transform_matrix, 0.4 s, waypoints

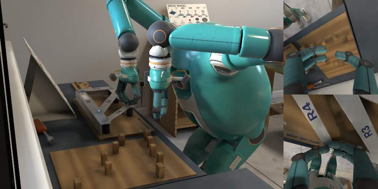R 390 45 58, 0 0 -100, 34 -94 0, 2, tips 0 -12 129, 12 3 128, -12 12 131. L 430 403 137, 0 -1 -100, 51 86 -1, 19, tips 0 19 129, 12 -18 131, -12 -17 130. Base. Camera 830 1262 504, -36 -88 -30, -93 37 1
right matrix: 0.941 0.340 0.002 0.390 0.340 -0.941 0.002 0.045 0.002 -0.001 -1.000 0.058; gripper: 0.002; thumb: 0.000 -0.012 0.129; index: 0.012 0.003 0.128; middle: -0.012 0.012 0.131
left matrix: -0.860 0.511 0.000 0.430 0.511 0.860 -0.011 0.403 -0.006 -0.010 -1.000 0.137; gripper: 0.019; thumb: 0.000 0.019 0.129; index: 0.012 -0.018 0.131; middle: -0.012 -0.017 0.130
base: 0.000 0.000 0.000

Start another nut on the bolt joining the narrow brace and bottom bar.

right matrix: 0.942 0.336 0.002 0.390 0.336 -0.942 0.001 0.046 0.002 0.000 -1.000 0.057; gripper: 0.013; thumb: 0.000 -0.018 0.129; index: 0.012 0.012 0.129; middle: -0.012 0.018 0.131
left matrix: -0.860 0.511 0.000 0.430 0.511 0.860 -0.011 0.402 -0.006 -0.010 -1.000 0.137; middle: -0.012 -0.018 0.131
